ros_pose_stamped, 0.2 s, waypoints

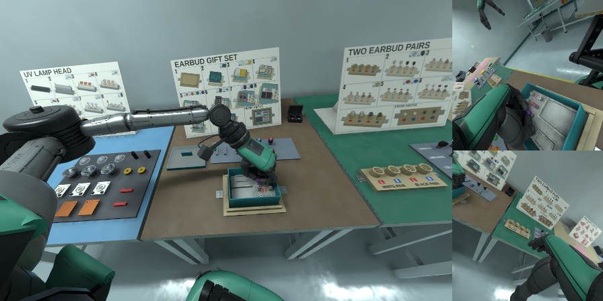R 302 -422 235, 0 0 -100, 98 21 0, 96, tips 15 -12 123, 21 106 124, 4 106 125, -13 107 122, -28 104 102. L 417 57 41, -1 -8 -100, 11 99 -8, 2, tips 17 -34 106, 18 -58 108, 7 -43 71, -10 -41 63, -21 -40 57. Base. Camera 170 32 425, 62 30 -72, 36 -93 -8
right_pose: {position: {x: 0.3020, y: -0.4219, z: 0.2349}, orientation: {x: 0.627, y: 0.779, z: 0.000, w: 0.000}}
right_gripper: {position: 0.0960}
right_thumb: {thumb_x: 0.0151, thumb_y: -0.0121, thumb_z: 0.1230}
right_index: {index_x: 0.0211, index_y: 0.1057, index_z: 0.1242}
right_middle: {middle_x: 0.0040, middle_y: 0.1064, middle_z: 0.1253}
right_ring: {ring_x: -0.0125, ring_y: 0.1068, ring_z: 0.1216}
right_little: {little_x: -0.0281, little_y: 0.1044, little_z: 0.1022}
left_pose: {position: {x: 0.4169, y: 0.0570, z: 0.0411}, orientation: {x: -0.056, y: -0.998, z: 0.038, w: 0.003}}
left_gripper: {position: 0.0017}
left_thumb: {thumb_x: 0.0173, thumb_y: -0.0337, thumb_z: 0.1061}
left_index: {index_x: 0.0184, index_y: -0.0576, index_z: 0.1080}
left_middle: {middle_x: 0.0067, middle_y: -0.0432, middle_z: 0.0709}
left_ring: {ring_x: -0.0099, ring_y: -0.0406, ring_z: 0.0629}
left_little: {little_x: -0.0214, little_y: -0.0399, little_z: 0.0566}
base: {forward: 0.0000, left: 0.0000, turn_left: 0.000}

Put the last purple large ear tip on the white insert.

right_thumb: {thumb_x: 0.0149, thumb_y: -0.0120, thumb_z: 0.1231}
right_index: {index_x: 0.0211, index_y: 0.1056, index_z: 0.1243}
right_middle: {middle_x: 0.0039, middle_y: 0.1063, middle_z: 0.1253}
right_ring: {ring_x: -0.0126, ring_y: 0.1067, ring_z: 0.1216}
right_little: {little_x: -0.0282, little_y: 0.1043, little_z: 0.1022}
left_pose: {position: {x: 0.4177, y: 0.0554, z: 0.0385}, orientation: {x: -0.056, y: -0.998, z: 0.038, w: 0.003}}
left_gripper: {position: 0.0007}
left_thumb: {thumb_x: 0.0173, thumb_y: -0.0344, thumb_z: 0.1054}
left_index: {index_x: 0.0185, index_y: -0.0562, index_z: 0.1073}
left_middle: {middle_x: 0.0067, middle_y: -0.0432, middle_z: 0.0708}
left_ring: {ring_x: -0.0100, ring_y: -0.0406, ring_z: 0.0627}
left_little: {little_x: -0.0211, little_y: -0.0400, little_z: 0.0566}
base: {forward: 0.0003, left: 0.0000, turn_left: 0.000}
